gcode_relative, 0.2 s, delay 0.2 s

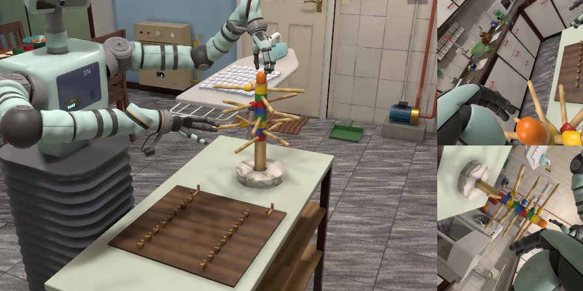R 554 -23 1124, 93 19 -31, -20 98 0, 81, tips 12 -10 103, 18 88 105, 3 90 105. L 561 326 1216, 1 0 -100, -82 58 -1, 46, tips 13 -9 104, 18 -68 106, 4 -68 105. Base. Camera 1142 -1078 1657, -42 80 -42, 89 46 -2

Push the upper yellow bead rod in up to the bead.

T2 G91 G1 X-0.3 Y-0.3 Z0.9 A0.0 B0.0 C0.0 S46.4
